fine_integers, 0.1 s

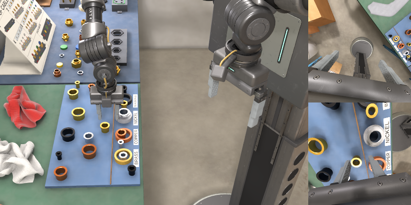R 387 -373 72, 0 -1 -100, -83 55 0, 49. L 363 136 465, 0 0 -100, 0 -100 0, 110. Camera 895 547 1020, -47 -60 -65, -80 60 2
38695,-37349,7172,14826,-27664,102,4920,36310,13601,46472,31412,25,3,11000

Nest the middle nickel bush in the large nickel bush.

43287,-36675,6854,14844,-27679,137,4920,36245,13613,46518,31408,49,2,11000
